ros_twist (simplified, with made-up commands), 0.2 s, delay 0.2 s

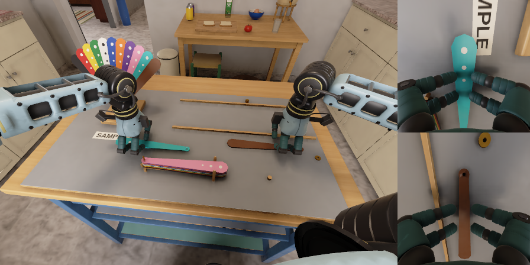R 338 -401 26, 0 0 -100, -86 51 0, 21, tips 19 -18 110, 19 19 109, -19 19 109, -19 -19 110. L 520 -8 16, 0 0 -100, 85 -53 0, 19, tips 19 18 109, 19 -17 108, -19 -16 109, -19 16 109. Head -24 48. Camera 126 -34 459, 61 -27 -74, -41 -91 0

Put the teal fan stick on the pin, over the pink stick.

right_twist: {linear: {x: 0.000, y: 0.000, z: 0.000}, angular: {x: 0.00, y: 0.00, z: 0.00}}
right_gripper: {position: 0.021}
right_thumb: {thumb_x: 0.000, thumb_y: 0.000, thumb_z: 0.000}
right_index: {index_x: 0.000, index_y: 0.000, index_z: 0.000}
right_middle: {middle_x: 0.000, middle_y: 0.000, middle_z: 0.000}
right_ring: {ring_x: 0.000, ring_y: 0.000, ring_z: 0.000}
left_twist: {linear: {x: -0.085, y: -0.068, z: 0.083}, angular: {x: 0.00, y: -0.01, z: -1.63}}
left_gripper: {position: 0.005}
left_thumb: {thumb_x: 0.000, thumb_y: 0.000, thumb_z: 0.000}
left_index: {index_x: 0.000, index_y: 0.000, index_z: 0.000}
left_middle: {middle_x: 0.000, middle_y: 0.000, middle_z: 0.000}
left_ring: {ring_x: 0.000, ring_y: 0.000, ring_z: 0.000}
head: {pan: 0.00, tilt: 0.00}
